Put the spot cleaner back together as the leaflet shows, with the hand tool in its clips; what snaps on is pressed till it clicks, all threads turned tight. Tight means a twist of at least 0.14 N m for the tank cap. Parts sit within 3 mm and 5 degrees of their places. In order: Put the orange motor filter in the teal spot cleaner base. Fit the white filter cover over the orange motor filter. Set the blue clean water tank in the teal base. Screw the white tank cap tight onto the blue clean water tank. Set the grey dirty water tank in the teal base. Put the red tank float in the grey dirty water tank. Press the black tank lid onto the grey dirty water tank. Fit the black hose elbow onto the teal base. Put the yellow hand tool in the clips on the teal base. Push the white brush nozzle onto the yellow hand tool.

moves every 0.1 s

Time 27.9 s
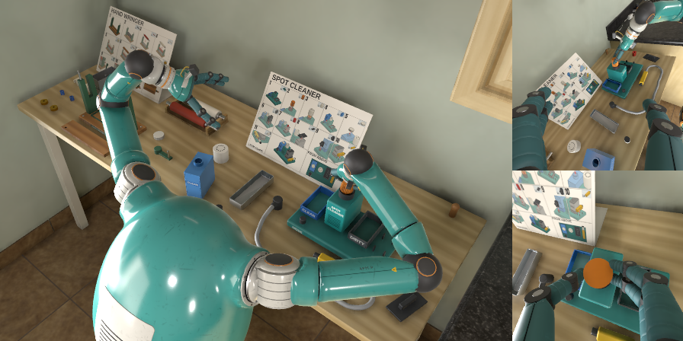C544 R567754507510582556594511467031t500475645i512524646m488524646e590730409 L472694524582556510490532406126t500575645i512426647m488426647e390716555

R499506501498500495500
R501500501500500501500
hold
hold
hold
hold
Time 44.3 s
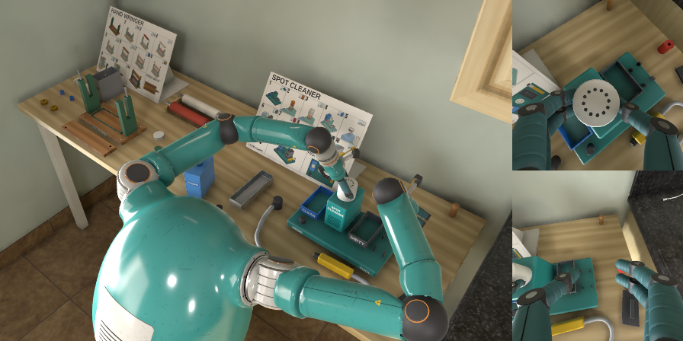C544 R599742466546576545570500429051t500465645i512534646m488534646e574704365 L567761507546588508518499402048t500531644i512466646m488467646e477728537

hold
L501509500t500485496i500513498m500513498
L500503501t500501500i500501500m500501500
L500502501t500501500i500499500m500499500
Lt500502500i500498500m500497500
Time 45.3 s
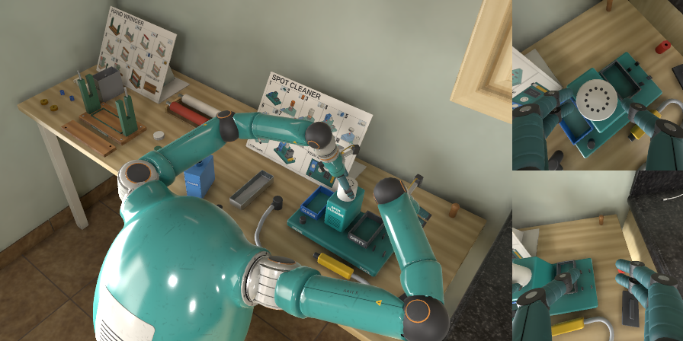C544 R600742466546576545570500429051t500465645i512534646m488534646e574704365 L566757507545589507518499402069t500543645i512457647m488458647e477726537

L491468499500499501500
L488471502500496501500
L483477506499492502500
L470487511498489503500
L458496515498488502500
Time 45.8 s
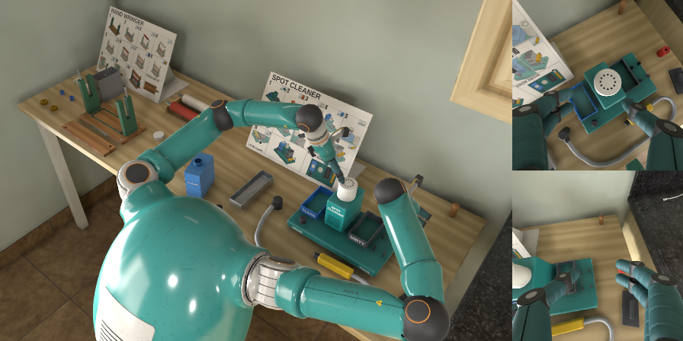C544 R600742466546576545570500429051t500465645i512534646m488534646e574704365 L556744509542590511528499404070t500544645i512457646m488457647e473718539

L453503517498488502500
L452507518498488503500e467501524
L452508517498488503500e463497523
L452509517498488503500e461496521
L452508517498489503500e458490518
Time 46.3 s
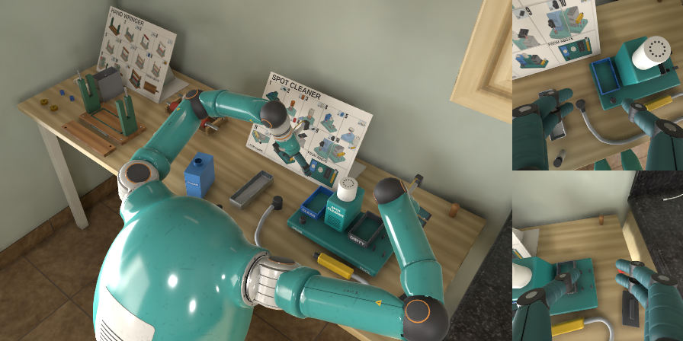C544 R600742466546576545570500429051t500465645i512534646m488534646e574704365 L527748520534592517551497414070t500544645i512457646m488457647e454717552

L452509518498489503500e456492516
L453508517498489503500e458497513
L453508517497489503500
L453508517497489503500
L453508517498489503500
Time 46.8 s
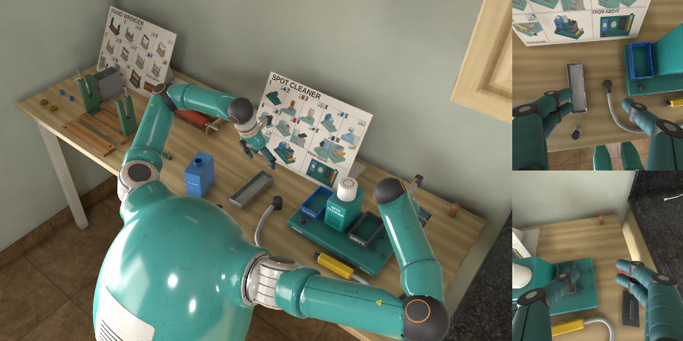C544 R600742466546576545570500429051t500465645i512534646m488534646e574704365 L500752529526595519569496427070t500544645i512457646m488457647e430716560

L452508517498489503500
L452508518498489503500
L453508518498489502500
L453508517498489502500
L452508517498489503500
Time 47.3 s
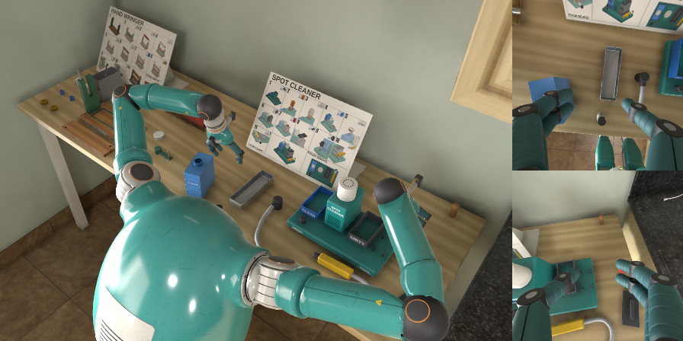C544 R600742466546576545570500429051t500465645i512534646m488534646e574704365 L476756538519596521581497442070t500544645i512457646m488457647e400716558

L452508517498489503500
L454508516498489503500
L457507516498489503500
L465505513499491502500
L473504510499494501500
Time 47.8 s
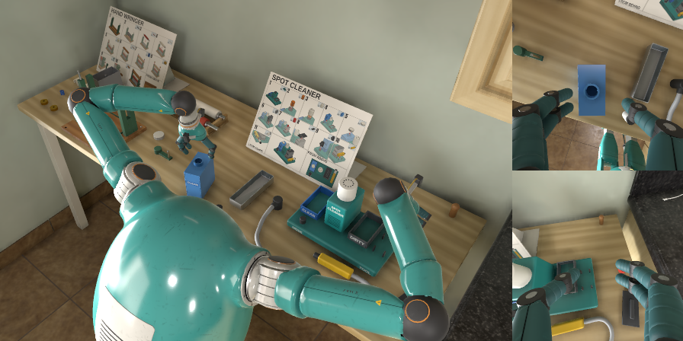C544 R600742466546576545570500429051t500465645i512534646m488534646e574704365 L451760547510597521592499460070t500544645i512457646m488457647e373709544

L485503505499497501500
hold
hold
hold
L501513498501499500500t500503500i500497500m500497500
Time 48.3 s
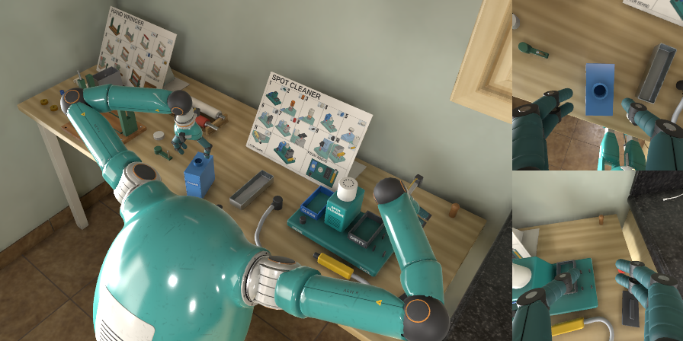C544 R600742466546576545570500429051t500465645i512534646m488534646e574704365 L448761548509597521593500462070t500544645i512457646m488457647e369707540

L501525496502498499500
L501525497
L501519500501499500500
L501518501e502511506
L501518501e500518507
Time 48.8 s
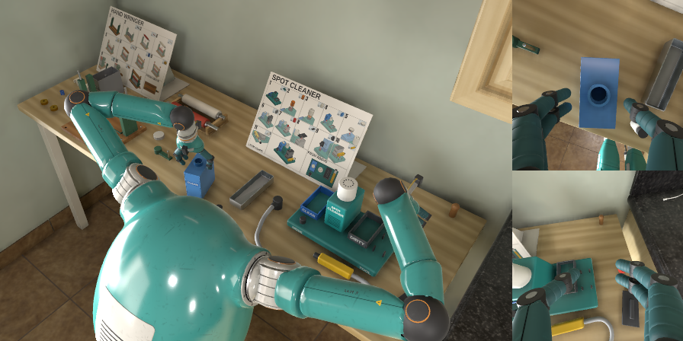C544 R600742466546576545570500429051t500465645i512534646m488534646e574704365 L449772547509597523593500464075t500547645i512454646m488454647e370710542

L500520501e501521507
L500517502e500516505
L500509501e499507502
Le499503501
hold
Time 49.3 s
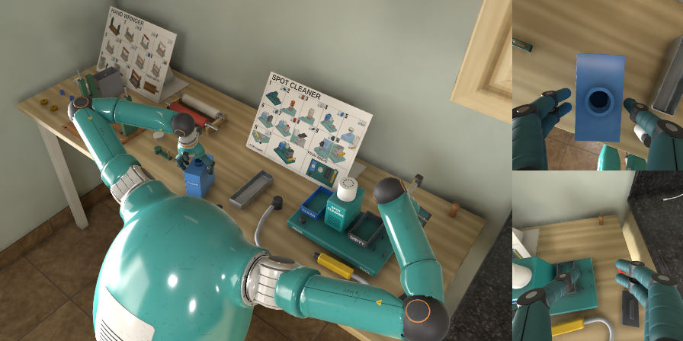C544 R600742466546576545570500428051t500465645i512534646m488534646e574704365 L449779548509597523593500464075t500547645i512454646m488454647e370717544

hold
Lt500495500i500505500m500505500
hold
Lt500495500i500505500
Lt500495500i500505500m500505500
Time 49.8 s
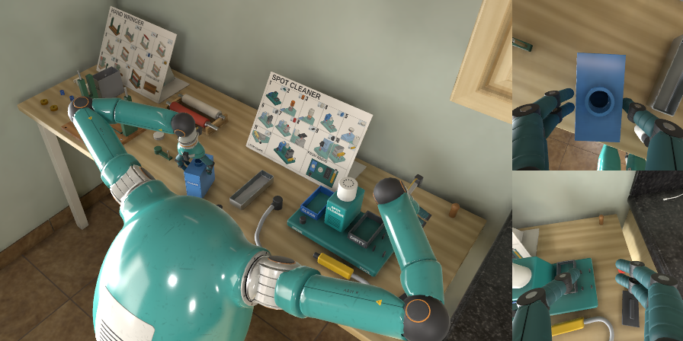C544 R600742466546576545570500429051t500465645i512534646m488534646e574704365 L449779548509597523593500464066t500542645i512459646m488459647e370717544

Lt500495500i500505500m500505500
Lt500495500i500505500m500505500
Lt500495500i500505500m500505500
Lt500495500i500505500m500505500
Lt500501500i500505500m500505500
Lt500495499i500503499m500503499
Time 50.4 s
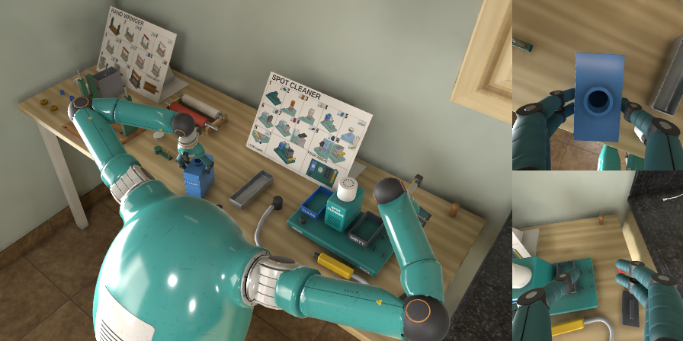C544 R600742466546576545570500429051t500465645i512534646m488534646e574704365 L449779548509597523593500464055t500537646i512465647m488465647e370717544

Lt500484497i500511499m500511498
Lt500472492i500518496m500518496
L501493500t500470491i500521495m500521495
L501479500500501500500t500470490i500523494m500523494
L508467498500503500500t500471491
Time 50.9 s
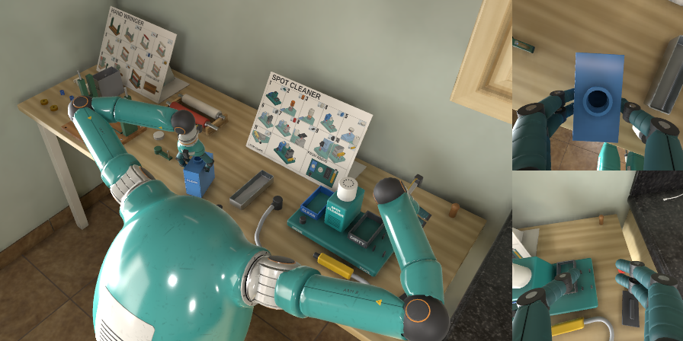C544 R600742466546576545570500429051t500465645i512534646m488534646e574704365 L449775548509597522593500463052t500534645i512465646m488465646e370716544

L520462496500504500500
L533466494500505500500
L543477492500505500500e561520533
L549487490500505500500e563500524
L552492489500505500500e560491517
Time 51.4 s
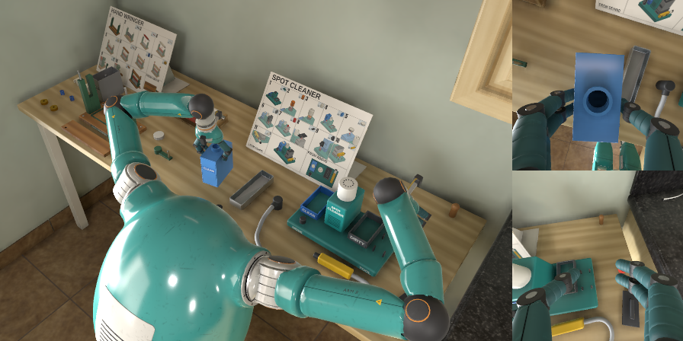C544 R600743466546577545570500428051t500465645i512534646m488534646e574705365 L465761545511597521590500456052t500534645i512465646m488465646e396725558

L552496489501504500500e556487511
L552498489501504500500e553482505
L552497489500504499500e550481500
L552498489500504499500e549485497
L551498490500504499500
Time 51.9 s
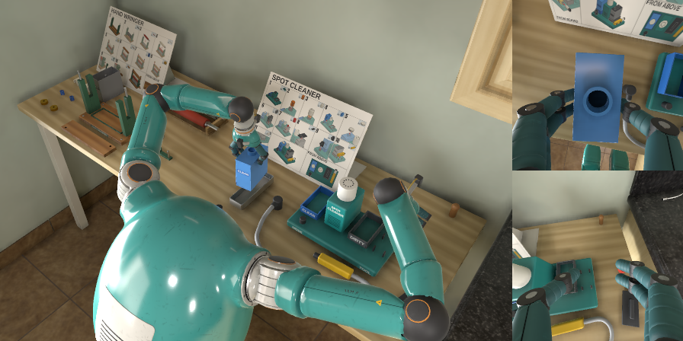C544 R600743466546577545570500428051t500465645i512534646m488534646e574705365 L497759538512597520586500449052t500534645i512465646m488465646e426716560

L552498489500504499500
L551499489500504500500
L550498489501504500500
L551498488501504499500
L551498486500504499500
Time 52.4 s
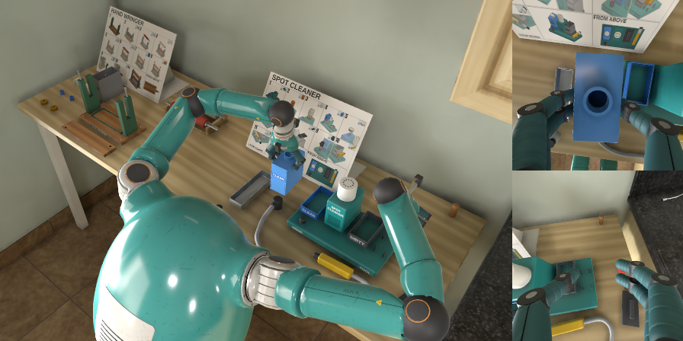C544 R600742466546576545570500428051t500465645i512534646m488534646e574705365 L526758532513597520582501442052t500534645i512465646m488465646e453716553

L548498484500504499500
L545499479500504499500
L538502478500504499500
L527506481500503499500
L515507488500502499500
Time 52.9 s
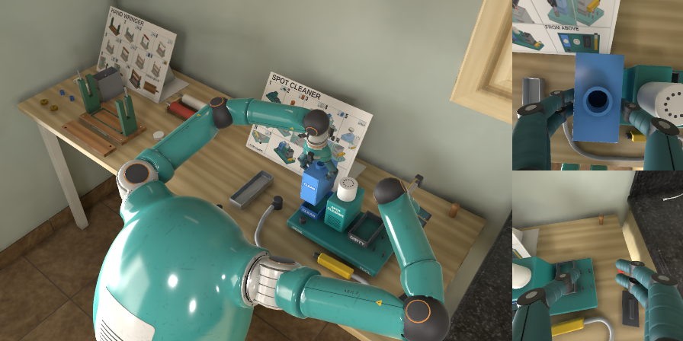C544 R600742466546576545570500428051t500465645i512534646m488534646e574705365 L548759521514597518578500437052t500534645i512465646m488465646e473716540

L506504495
hold
hold
hold
L499500500500500499500
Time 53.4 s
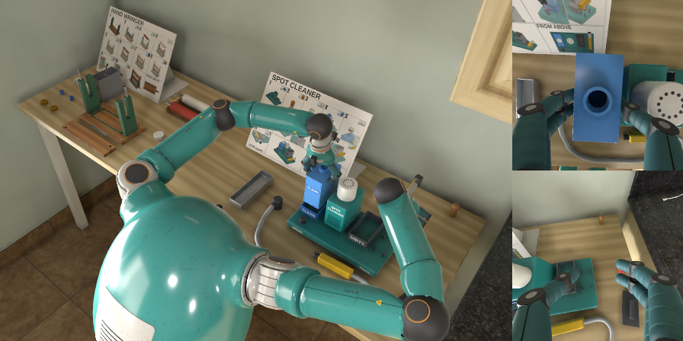C544 R600742466546576545570500429051t500465645i512534646m488534646e574704365 L550760520515597518577500436052t500534645i512465646m488465646e474717539

L497502500500500497500
L496503500500499496500
L497504501499499496500
L497504500499499495500
L496503500499499495500
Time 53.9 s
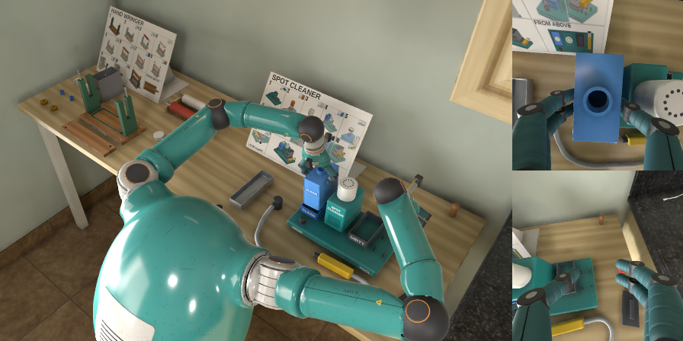C544 R600742466546576545570500429051t500465645i512534646m488534646e574704365 L548762520523596517578493437052t500534645i512465646m488465646e470719542

L497503500499500496500
L499504500
L500504500
L499504499
L497503499
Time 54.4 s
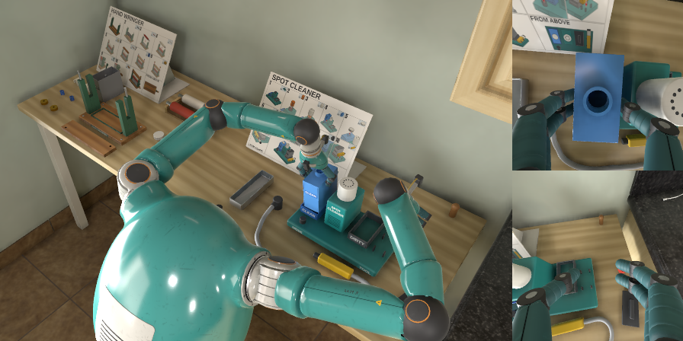C544 R600742466546576545570500428051t500465645i512534646m488534646e574704365 L547764520525595517577490437052t500534645i512465646m488465646e468721544

L495501500
L497500500501500501500
L502501499501500503500
L505501498501500505500
L505502499501500505500
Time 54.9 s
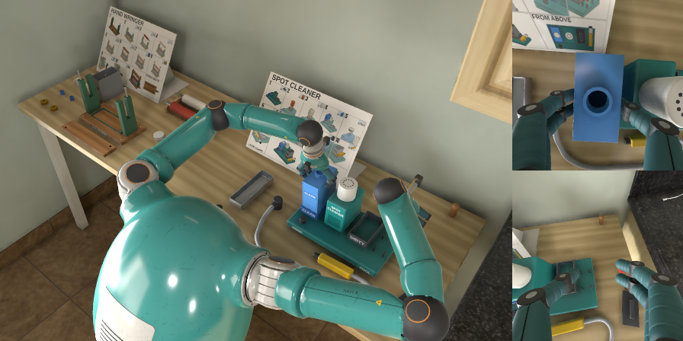C544 R600742466546576545570500428051t500465645i512534646m488534646e574704365 L547765519520596518578495437052t500534645i512466646m488465646e470720543

L505502499501500505500
L505502499501500504500
L503503499
L501505500
L500505500
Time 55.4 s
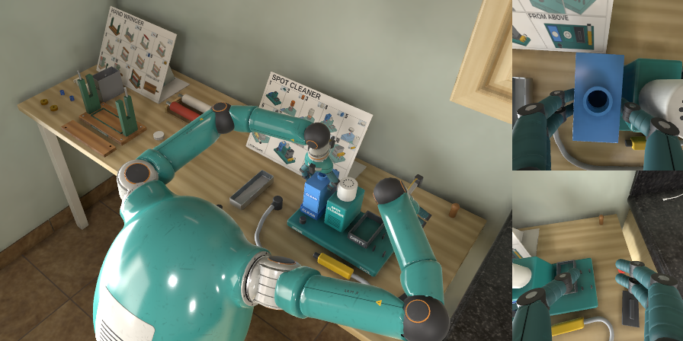C544 R600742466546576545570500429051t500465645i512534646m488534646e574704365 L549767519516597519578499437052t500534645i512466646m488465646e473720540

L500505500
L500505500
L500505500
L500505500
L500505500
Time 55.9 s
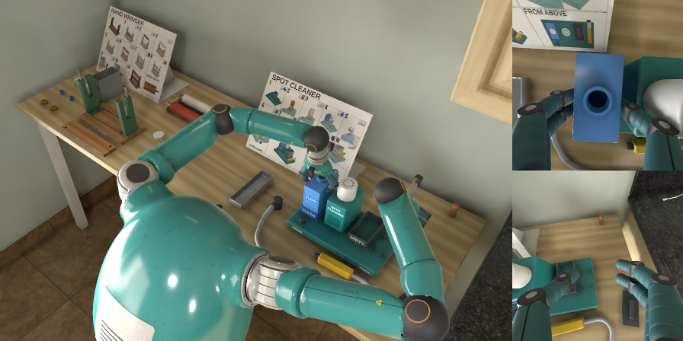C544 R600742466546576545570500429051t500465645i512534646m488534646e574704365 L549770519516597519578499437052t500534645i512466646m488465646e473722540

L501504500
L501504500
L500505500
L500505499
L500504499
hold
L500500500500500500500
hold
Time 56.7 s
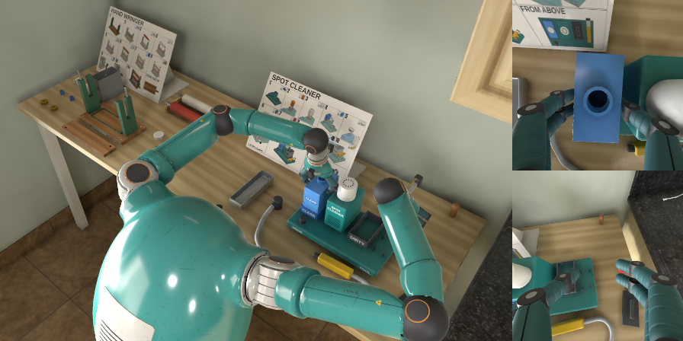C544 R599742466546576545570500429051t500465645i512534646m488534646e574704365 L549772519517597519578499437051t500534645i512466646m488466646e473723541

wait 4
Lt500473492m500522495
Lt500486497i500511498m500511498
Lt500501500i500500501m500500501
Lt500502500i500498500m500498500
Lt500503500i500497500m500497500
L501500500t500503500i500496500m500496500
L501498499t500504500i500496500m500496500
L500493499t500505500
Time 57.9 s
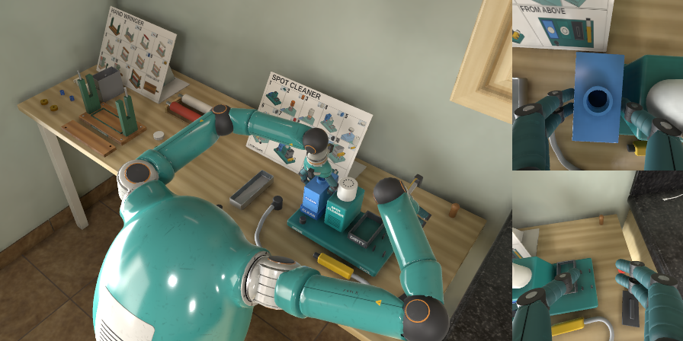C544 R599742466546576545570500429051t500465645i512534646m488534646e574704365 L549772519517597519578499437060t500538645i512461647m488461647e473723541

L500487498t500505500
L499480498500499501500t500504500
L498475498t500503500
L498472498t500501500
L497472499500499500500t500499500
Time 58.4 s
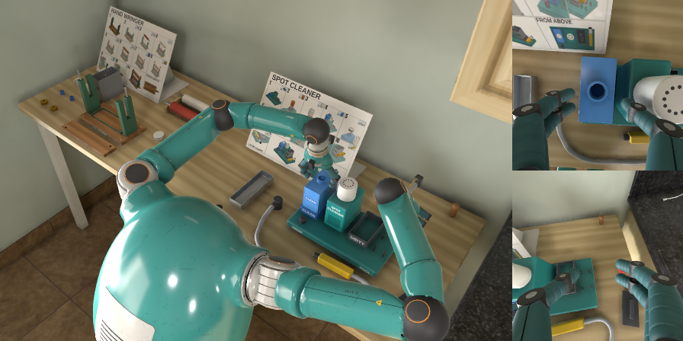C544 R600742466546576545570500428051t500465645i512534646m488534646e574704365 L548761518516597519578499437066t500543645i512460647m488460647e473717539

L491474504499493500500
L483479511499487500500e488484506
L472490520498483500500t500499500e474485516
L462500528497481499500e465493524
L457508532497481499500
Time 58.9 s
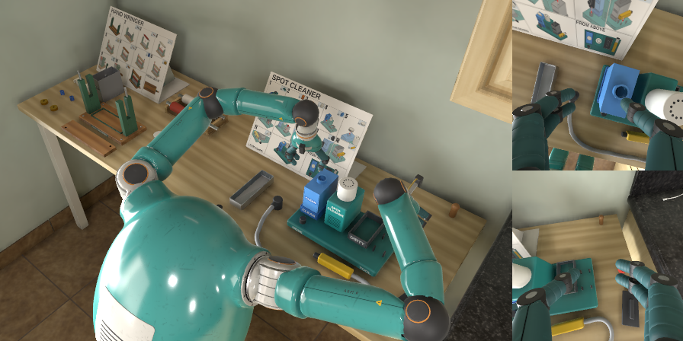C544 R600743466546576545570500429051t500465645i512534646m488534646e574704365 L536752526512597519591497458065t500542645i512460647m488460647e463710546

L456511533498482500500
L456512532498483500500
L457512530497483499500
L456512531497483499500
L456512532498483500500
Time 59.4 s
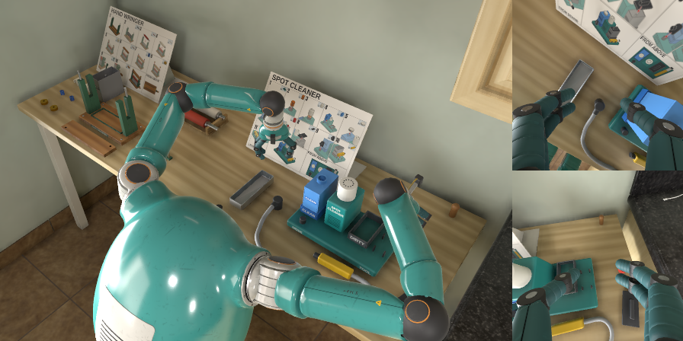C544 R600742466546576545570500429051t500465645i512534646m488534646e574705365 L511759544508598518599494491065t500542645i512460647m488460647e438714558

L457513532498482500500
L458512531497482499500
L457512531497483499500e452503502
L456512531498483500500e455499498
L456512531498483500500
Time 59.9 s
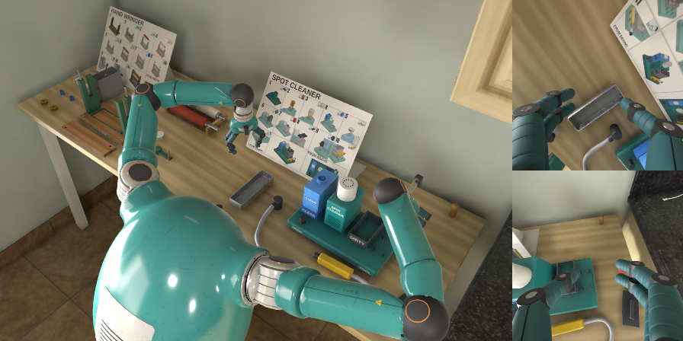C544 R599742466546576545570500429051t500465645i512534646m488534646e574704365 L487765561503599515597493524065t500542645i512460647m488460647e412716560

L457513531498483499500
L457514531497483499500
L457511531497483499500
L457512531498483499500
L456513532498482500500
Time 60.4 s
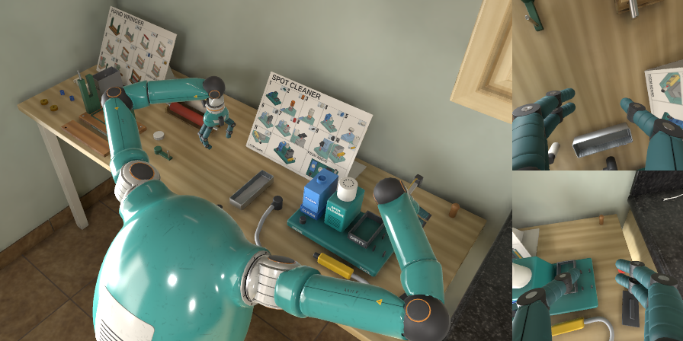C544 R600742466546576545570500429051t500465645i512534646m488534646e574704365 L466772577501599511585493552065t500542645i512460647m488460647e391717555

L456512531498483500500
L456512531498483499500
L456512531498483499500
L457512531498483499500
L457513531498482500500
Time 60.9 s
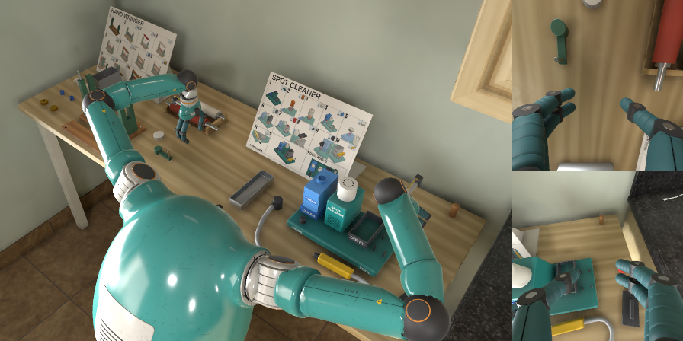C544 R600742466546576545570500429051t500465645i512534646m488534646e574704365 L439779597500600506560495580065t500542645i512460647m488460647e379716550

L457512530498483500500
L457512531498483499500
L457512531498483499500
L458512530498483500500
L461511528498484500500
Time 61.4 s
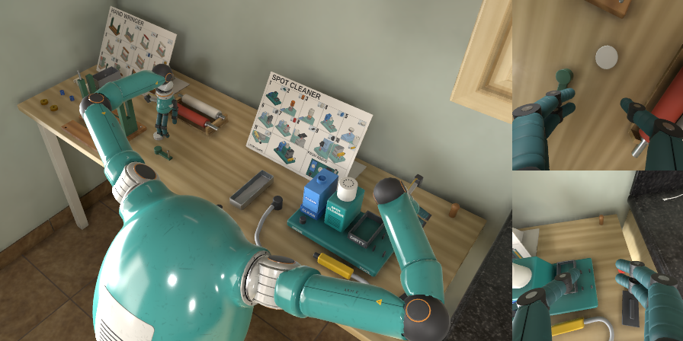C544 R600742466546576545570500429051t500465645i512534646m488534646e574704365 L417785612500600502534499594065t500542645i512460647m488460647e378719550

L467509523499487500500
L476507517499491500500
L487504509500495500500
hold
hold
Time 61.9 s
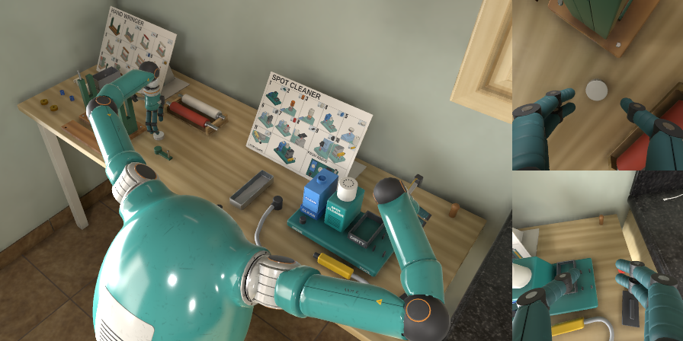C544 R600742466546576545570500429051t500465645i512534646m488534646e574704365 L404789622500600499516501599065t500542645i512460647m488460647e381723552

hold
L500509500t500496500i500503500m500503500
L500518499t500493500i500505500m500505500
L500522498t500497500i500503500m500503500
L501521498t500491499i500507499m500507499
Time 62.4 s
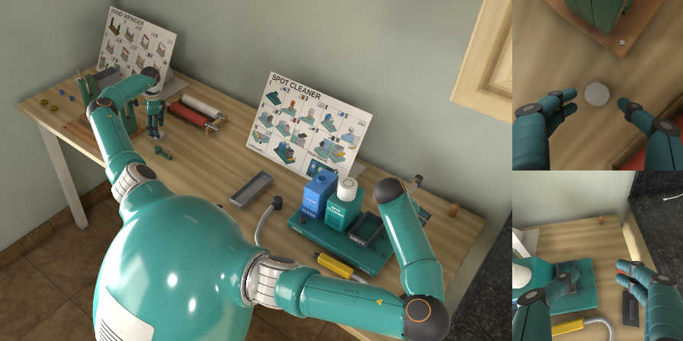C544 R600742466546576545570500429051t500465645i512534646m488534646e574704365 L404795621500600500516500599057t500537645i512463647m488463647e381725552

L501518499t500501500i500499500m500500499
L500512500i500499500m500499500e502500501
L500506500e502498501
L500502500
Lt500503500
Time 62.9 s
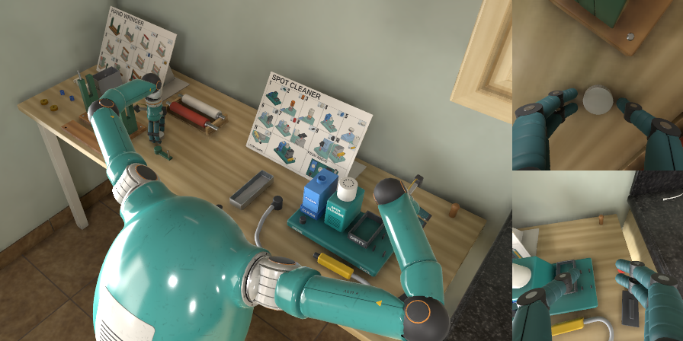C544 R600742466546576545570500429051t500465645i512534646m488534646e574704365 L405800621500600500516500599056t500536645i512463646m488463646e381726552

L499502500500500501500
Lt500504501
hold
Lt500497500i500504500m500504500
L499501500t500496500i500505500m500505500
L499500500t500495500
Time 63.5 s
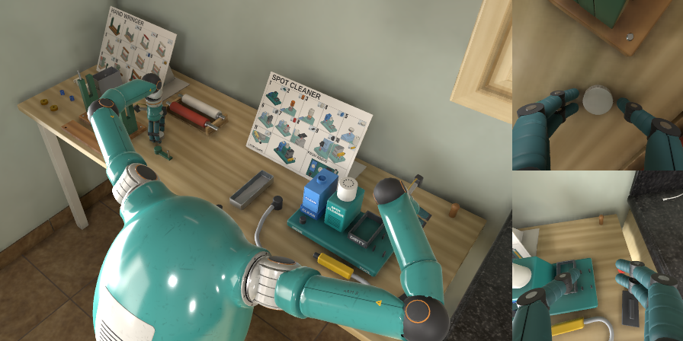C544 R600742466546576545570500429051t500465645i512534646m488534646e574704365 L405800621500600500516500599054t500537645i512466646m488465646e381725552

L500499500t500495500i500505500m500505500
Lt500495500i500505500m500505500
Lt500495500i500505500m500505500
Lt500495500i500505500m500505500
Lt500495500i500505500m500505500
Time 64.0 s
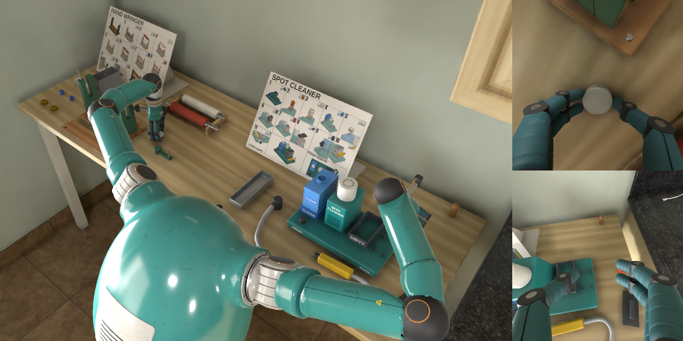C544 R600742466546576545570500429051t500465645i512534646m488534646e574704365 L405800621500600500516500599039t500529645i512473646m488472646e381725552

Lt500495500i500505500m500505500
Lt500501500i500499500m500504500
Lt500501500m500504500
Lt500493498i500505498m500504499
L501498500t500479493i500516496m500512496
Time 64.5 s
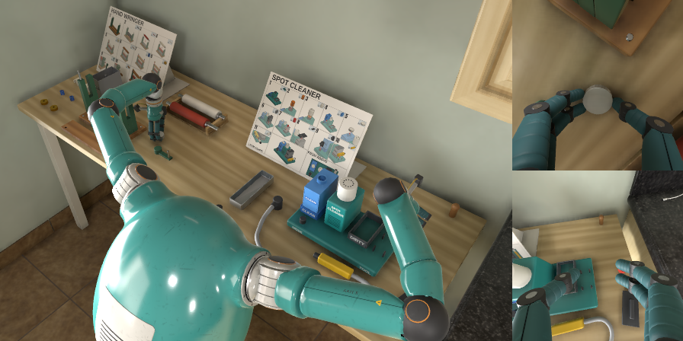C544 R600742466546576545570500429051t500465645i512534646m488534646e574704365 L405800621500600500516500599037t500529646i512473646m488476647e381725552

L506489496t500476492i500518495m500514495
L514480491500499500500t500476491i500519494m500517494
L526477483500498500500t500475490i500521494m500518494
L535480476500498500500t500475490m500519494
L540484473500498500500t500474489i500522493m500519493
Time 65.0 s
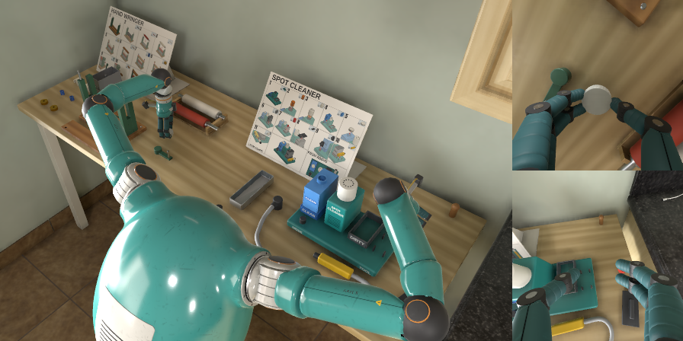C544 R600742466546576545570500428051t500465645i512534646m488534646e574704365 L415791614500600500514500599032t500525645i512475646m488477646e379720550

L541486473500497500500m500520493
L542487473t500472488i500524492m500521492
L542487472499498500500t500471487i500524491m500522492
L543487472499498499500i500525491
L543487472500498499500t500470487
